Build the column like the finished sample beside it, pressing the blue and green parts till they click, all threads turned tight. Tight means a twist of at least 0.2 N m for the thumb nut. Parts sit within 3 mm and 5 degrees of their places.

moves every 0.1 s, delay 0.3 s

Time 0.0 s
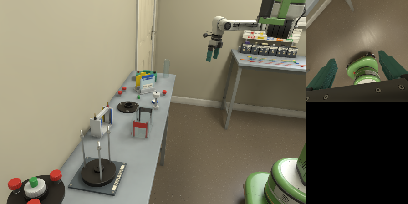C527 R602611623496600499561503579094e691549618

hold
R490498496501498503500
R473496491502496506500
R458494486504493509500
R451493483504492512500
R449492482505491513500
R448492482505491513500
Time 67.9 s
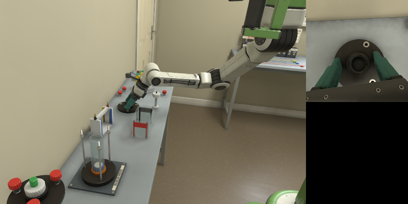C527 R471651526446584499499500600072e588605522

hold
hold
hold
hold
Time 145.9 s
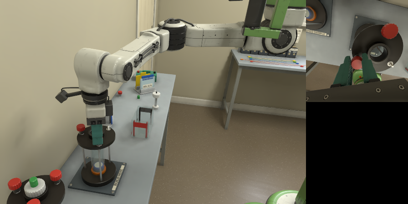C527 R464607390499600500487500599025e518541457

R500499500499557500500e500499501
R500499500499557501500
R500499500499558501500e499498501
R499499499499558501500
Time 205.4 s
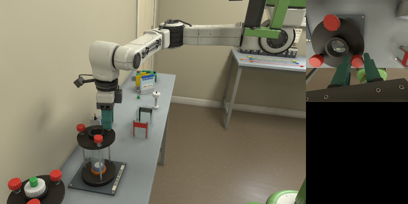C527 R468607411500600500477500597032e519544480

R501500499500517500500e500499500
R501500499500538500500
R501500499500551500496e500499500
R501499499500557500500
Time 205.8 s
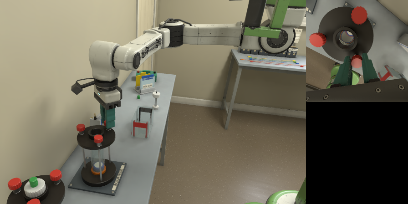C527 R468607411500600500449500586025e519544480

R501499499500558500500
R501499499500557501500e501503501
R501499499500557501500
R501499499499558500500e500502500
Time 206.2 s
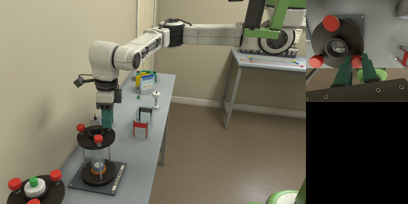C527 R468607411500600500519500598025e519545480

R501499499499558500500
R501499499499558500500
R501499499499557500500e501504501
R501499499499557501500
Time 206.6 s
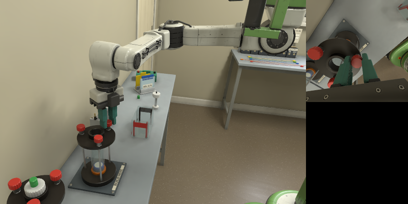C527 R468607411500600501585500553025e520546480

R501499499499558501500e501503502
R501499499499558500500
R501499499499558500500e501504501
R501499499499558500500
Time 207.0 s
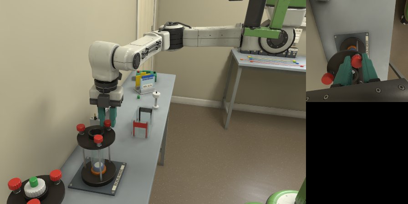C527 R468607411500600500596500473025e520548480

R501499499499557500500
R501499499499557500500e501506500
R501499499499558500500
R501499499499558500500e500504499
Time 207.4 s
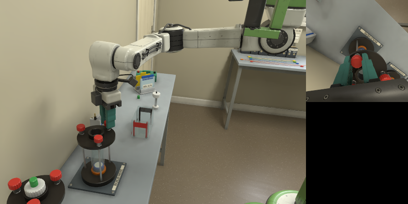C527 R468607411500600500554501416025e520550480

R501499499499557500500
R501499499499557500500e501506500
R501499499499558501500
R501499499499558501500e501507500
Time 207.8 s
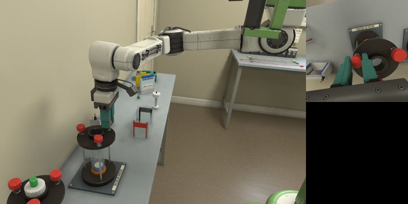C527 R468608411500600501465501406025e520553479

R501499499499556501510
R501499499499546500507
R501499499499533500500
R501499499499518501500e501501502
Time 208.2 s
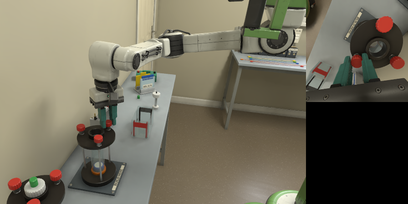C527 R468608411500600501407500463025e521556478

hold
R500499501500502500500
hold
hold
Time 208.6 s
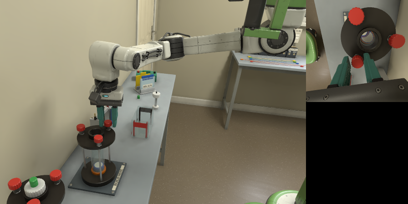C527 R468607411499600500400499502032e521557478

hold
hold
R500500500500488500500
R500500500500474500500
R500500500500460500500
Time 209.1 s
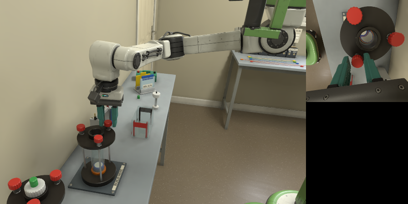C527 R468607411500600500400500503032e521557478

R500500500500450500500e499493502
R500500500500444500500
R500499500500443500500e499489503
R500499500500443500500
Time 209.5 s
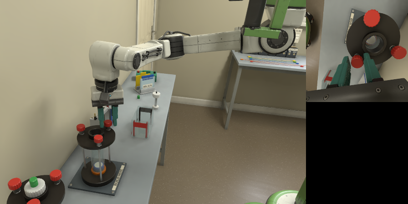C527 R468608411500600500412500452032e521555479

R500499500501443500500
R500500500501443500500e499493500
R501500499500443500500
R501499500500443500500
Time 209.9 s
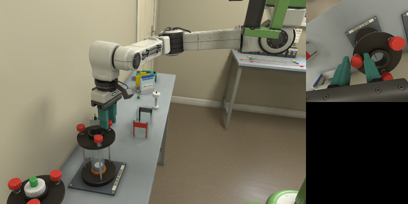C527 R468607411500600500475500403032e520552479

R500499500500443500500e499495500
R500499500501443500500
R500500500501443500500e500492501
R501500500500442500500
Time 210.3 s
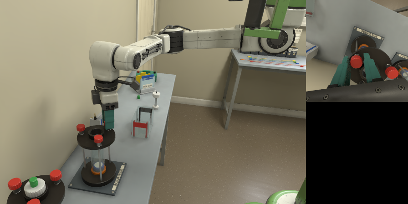C527 R468607411500600500555500416032e520550480

R500499500500443500500
R500499500500443500500e500495501
R500500500500443500500
R500499501500443500500
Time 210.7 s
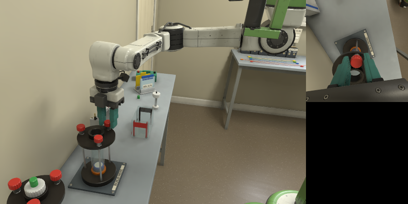C527 R468607411500600500599500484032e520548480

R501500500501443500500e500497500
R501500500501443501500
R500500500500443500500e500494501
R500500500500443500500
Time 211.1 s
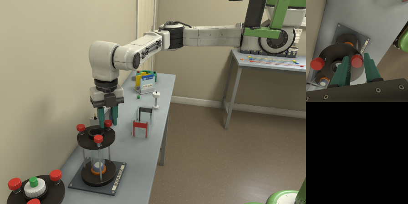C527 R468607411500600500579500562032e520546480

R500499500500443500500
R500499500500442500500e500498500
R500499500500444500486
R500499500500454500500e499495499
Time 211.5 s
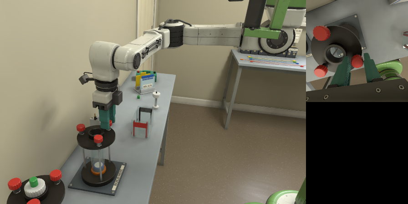C527 R468608411500600500508500600032e520545480

R501500500500469500500
R500500500500494501500
R501500499500519500500
R501500499500540500500e500502499
